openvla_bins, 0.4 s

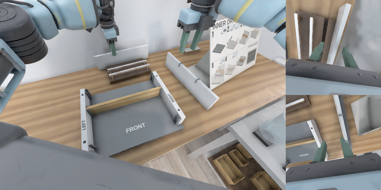R 172 -182 423, 0 61 79, 94 -27 21, 40. L -161 -241 588, -4 54 84, -38 -79 49, 53. Base. Head 13 53. Camera 439, 0 -61 -79

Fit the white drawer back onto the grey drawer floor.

128 128 128 128 128 128 92 129 145 150 128 128 128 124 128 128 128 128 128
